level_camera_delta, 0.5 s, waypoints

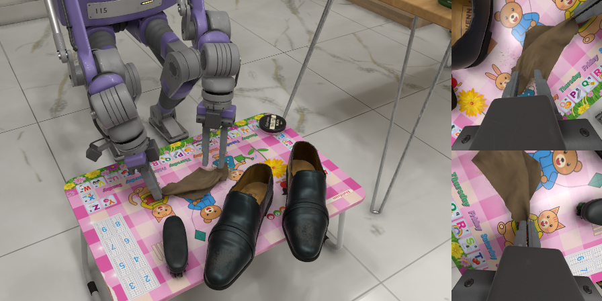R -145 678 687, 24 97 2, 10 0 -100, 2. L -20 650 762, -5 97 -23, -98 0 21, 26. Camera 979, 1 63 78, 100 -1 0

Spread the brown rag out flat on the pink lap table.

R500500500500500500498 L473499529500481500500
